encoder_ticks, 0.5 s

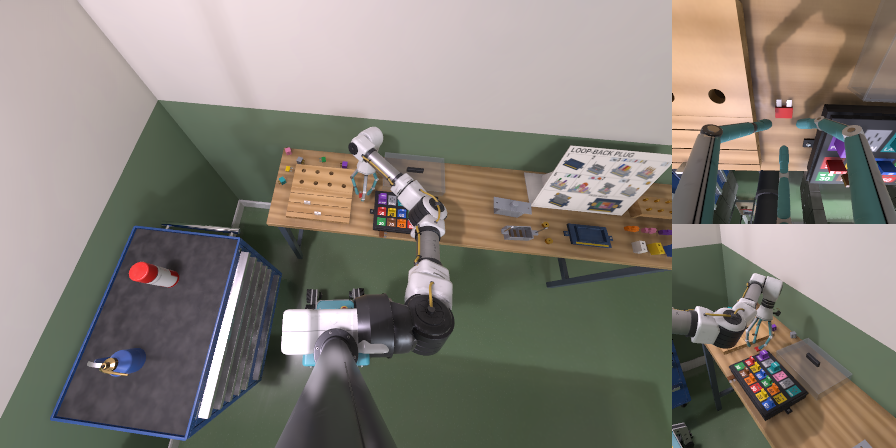R joints 64 21 -66 68 77 -106 169, 590 -139 35, -35 3 -94, -55 -82 17, 43, tips 0 -28 200, 24 14 199, -24 14 199. Torso joints 450. Base. Camera 37 -7 1093, 36 0 -93, -1 -100 0
2772,2285,1293,2820,2925,842,3970,43,0,-28,200,24,14,199,-24,14,199,450,0,0,2048

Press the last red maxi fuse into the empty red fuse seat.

2753,2276,1287,2797,2905,872,3960,43,0,-28,200,25,14,199,-24,14,199,450,0,0,2048
